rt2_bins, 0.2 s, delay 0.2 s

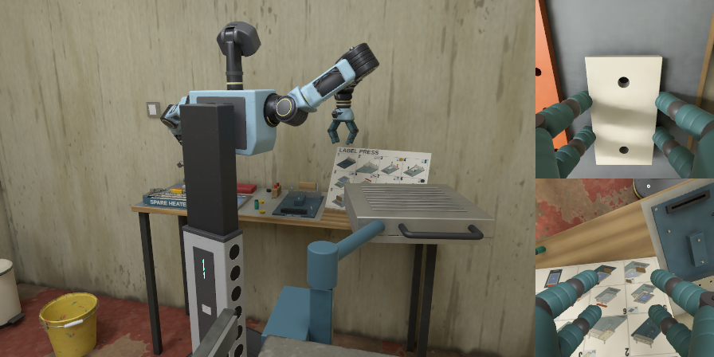R 393 -284 1192, 0 0 -100, 0 100 0, 45, tips 19 -31 131, 19 30 131, -19 30 131, -19 -30 131. L 370 614 875, 0 0 -100, 95 32 0, 51, tips 19 33 130, 19 -34 131, -19 -34 131, -19 33 131. Base. Camera -1045 -942 1426, 78 57 -25, 59 -81 -2

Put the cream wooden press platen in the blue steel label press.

0 128 128 128 128 128 128 152 128 128 128 128 128 128 128 128 128 128 128 128 128 126 142 128 128 127 174 128 131 131 128 125 133 128 125 133 128 131 133 128 128 128
